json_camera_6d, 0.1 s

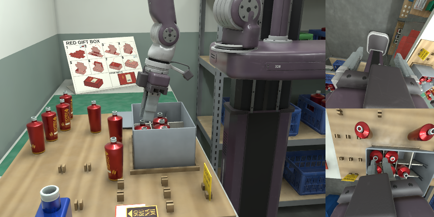R -44 18 841, -22 95 24, -35 -30 89, 22. L 439 -8 648, 0 94 33, -99 4 -11, 94. Base. Camera 1277, 0 -94 -33
{"right": {"position": [-0.044, 0.018, 0.841], "rotation": [-0.911, -0.116, -0.395, -0.346, -0.303, 0.888], "gripper": 0.022}, "left": {"position": [0.439, -0.008, 0.648], "rotation": [0.113, 0.325, -0.939, -0.994, 0.040, -0.106], "gripper": 0.094}, "base": [0.000, 0.000, 0.000]}

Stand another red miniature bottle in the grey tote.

{"right": {"position": [-0.056, 0.018, 0.844], "rotation": [-0.917, -0.120, -0.379, -0.330, -0.305, 0.893], "gripper": 0.042}, "left": {"position": [0.439, -0.008, 0.648], "rotation": [0.113, 0.325, -0.939, -0.994, 0.040, -0.106], "gripper": 0.094}, "base": [0.000, 0.000, 0.000]}
